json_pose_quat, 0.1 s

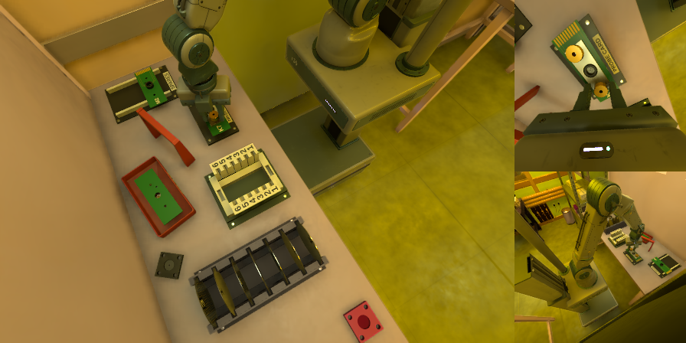R 488 37 910, 0 -1 -100, -89 47 0, 33. Base. Camera 546 428 1440, -15 -35 -93, -88 47 -4
{"arm": {"position": [0.488, 0.037, 0.910], "rotation": [0.001, 0.517, -0.856, 0.003], "gripper": 0.033}, "base": [0.000, 0.000, 0.000]}

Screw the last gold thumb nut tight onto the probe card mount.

{"arm": {"position": [0.487, 0.038, 0.910], "rotation": [0.001, 0.715, -0.699, 0.004]}}
